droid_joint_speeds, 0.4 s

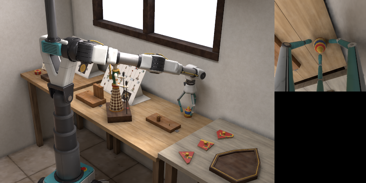R joints 73 54 -100 35 -76 68 -129, 587 -585 39, -1 0 -100, 32 -95 0, 72, tips 0 -42 200, 37 21 199, -36 21 199. Torso joints 395. Base. Camera -1298 -1363 1104, 77 48 -42, 53 -85 0

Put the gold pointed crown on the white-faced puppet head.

[-0.07, -0.06, 0.02, -0.10, 0.04, -0.04, -0.06, 0.58, 0.000, 0.000, 0.000, 0.000, 0.000, 0.000, 0.000, 0.000, 0.000, 0.000, 0.000, 0.000, 0.000]
